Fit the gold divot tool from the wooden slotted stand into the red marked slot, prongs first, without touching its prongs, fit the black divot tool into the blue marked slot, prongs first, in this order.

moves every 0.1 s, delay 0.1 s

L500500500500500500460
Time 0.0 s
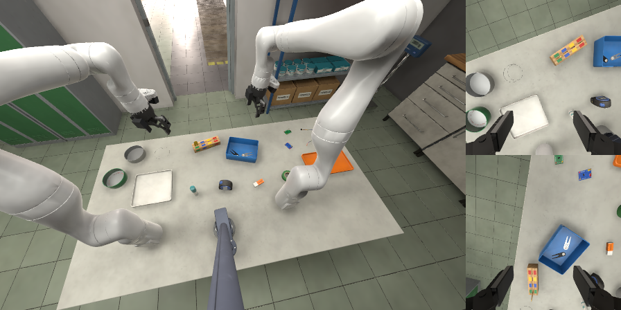C558 R525636403491600502540506408085e566527336 L419630361509599506598493482085e399524283

L501503502501503499460
L502507504502507497460
L503511506504510494460
L505513509505513493471
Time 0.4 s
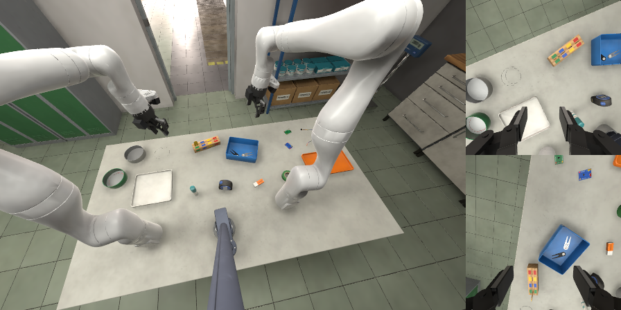C558 R525636403491600502540506408085e566527336 L419632363512599508596490474040e398525284

L505515510506515493500
L505516509507515493500
L505515509508515492500e481504507
L505515509508515492500e476506510
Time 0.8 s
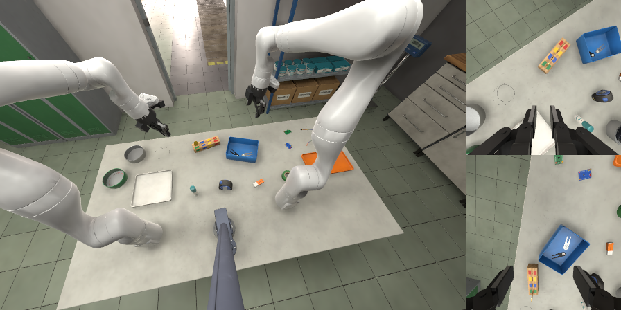C558 R525636403491600502540506408085e566527336 L422638367525596512586484452021e394526287

L505515510508514493500e476507511
L505515510509514493500
L505515509510514493500
L505515510510514494500
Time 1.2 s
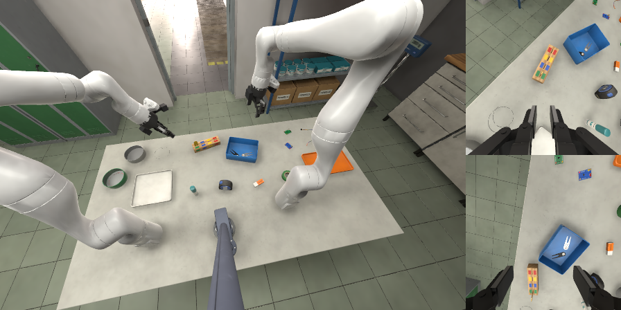C558 R525636403491600502540506408085e566527336 L424645371538591517572483432021e384529292

L506516509510514494500
L505516509511514494500
L506517509512513494500
L507518511512512494500
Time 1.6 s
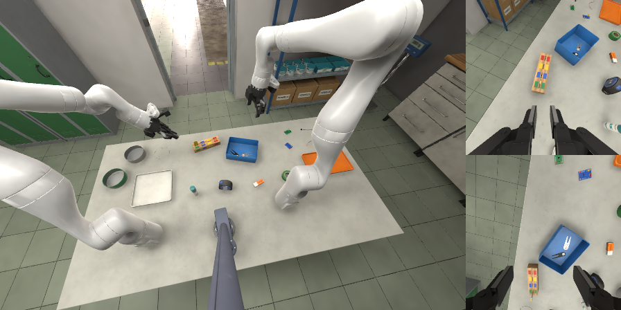C558 R525636403491600502540506408085e566527336 L426652375550584522554490416021e370535298

L511524511510511495500
L516531512508508496500
L519532510505505497500
L516526507
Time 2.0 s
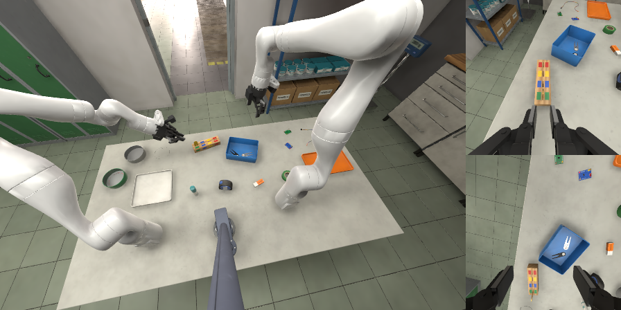C558 R525636403491600502540506408085e566527336 L432664380559577525541499409021e354548309

L510516504501500500500
L505507501
hold
hold
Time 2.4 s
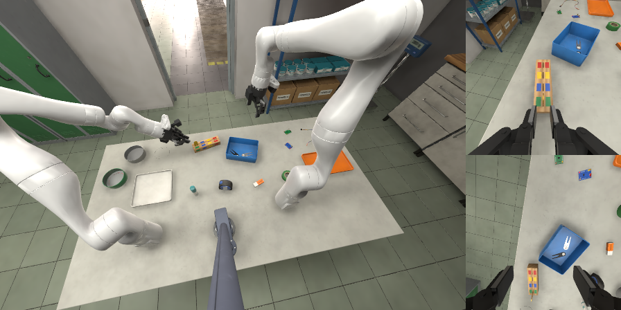C558 R525636403491600502540506408085e566527336 L436670382559576526540500408021e352555317

hold
L505507502
L511515505
L515518506
L514517506
